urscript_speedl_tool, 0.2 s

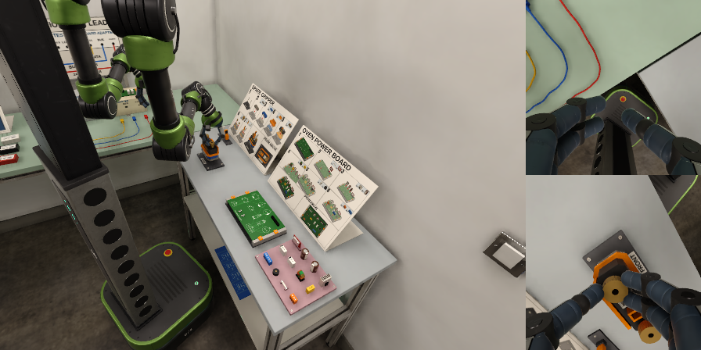R -179 713 1062, -4 100 0, -100 -4 0, 17, tips 0 -17 145, 12 16 147, -12 16 147. L -511 655 1272, 0 100 0, 99 0 -16, 16, tips 0 17 146, 12 -16 147, -12 -16 147. Base. Camera 847, 4 64 76, 100 -7 0

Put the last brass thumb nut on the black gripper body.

speedl(in_tool([0.000, 0.001, -0.002, 0.00, 0.00, 0.00]), a=5) # right
rq_move(213) # right
set_thumb([0.000, -0.014, 0.000]) # right
set_index([0.000, 0.015, 0.001]) # right
set_middle([0.000, 0.014, 0.001]) # right
speedl(in_tool([0.000, 0.000, 0.000, 0.00, 0.00, 0.00]), a=5) # left
rq_move(224) # left
set_thumb([0.000, 0.000, 0.000]) # left
set_index([0.000, 0.000, 0.000]) # left
set_middle([0.000, 0.000, 0.000]) # left
set_base([0.000, 0.000, 0.00])
